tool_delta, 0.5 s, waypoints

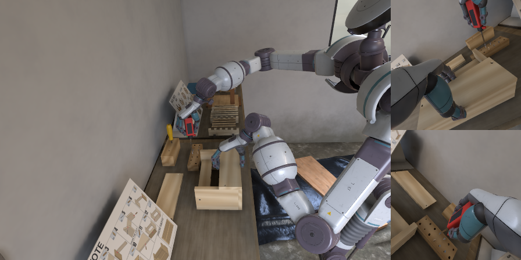R -96 676 1191, 0 100 0, -98 0 -19, 35, tips 22 29 153, 30 84 155, 5 85 154. L 93 731 945, -2 100 -2, 99 1 -11, 88, tips 21 -4 153, 30 -112 155, 6 -113 154. Base. Camera 1704, -5 49 87, 100 9 0

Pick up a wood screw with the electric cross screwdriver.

R521479430500500500485t504539486i499472491m501486495 L499501503500500500486t503456495i499529498m500515499 B500500500
